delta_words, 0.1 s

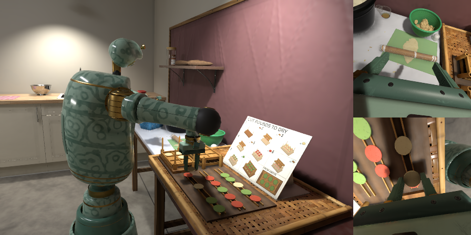R 80 455 1012, -1 100 -1, -94 -1 -35, 42. L -61 359 1586, 70 64 31, 40 1 -92, 110. Base. Camera 563, 1 21 98, 100 -3 0

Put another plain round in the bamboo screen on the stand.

R left 10 up 42 away 23 tipaway 0 close 1 L right 0 B500500500
